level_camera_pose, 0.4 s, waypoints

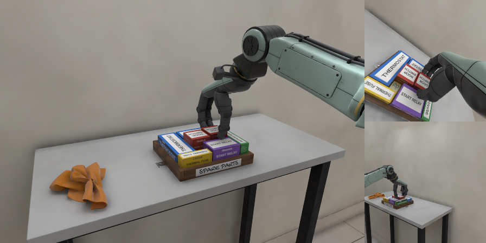R 89 262 663, -3 100 1, -44 -2 90, 51, tips 19 21 148, 31 91 150, 8 91 150, -14 51 67. Camera 339, 0 35 94, 100 -1 0
R522565416497600501456498590051t500500500i500500500m500500500r500500500

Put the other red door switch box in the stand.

R522566416497600502456497590061t500493500i500504500m500504500
